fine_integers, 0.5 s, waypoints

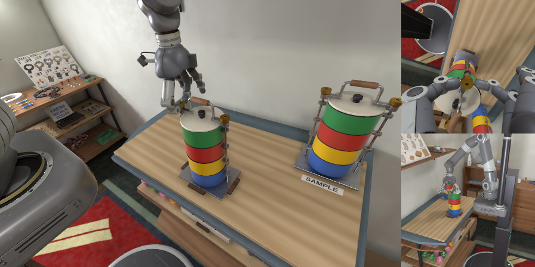R 466 -35 294, 0 0 -100, 95 30 0, 27, tips 0 -28 158, 30 109 169, 0 23 159, -30 109 168. Base. Camera 115 -411 582, 58 52 -62, 60 -79 -11
46634,-3482,29415,18568,25338,12,2720,0,-2754,15756,3034,10861,16855,0,2296,15948,-3034,10863,16824,0,0,0

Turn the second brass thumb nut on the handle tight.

46596,-3471,29412,13632,28283,29,473,0,-1447,15269,3034,11288,16614,0,624,15192,-3034,11278,16585,-21,-1,-5
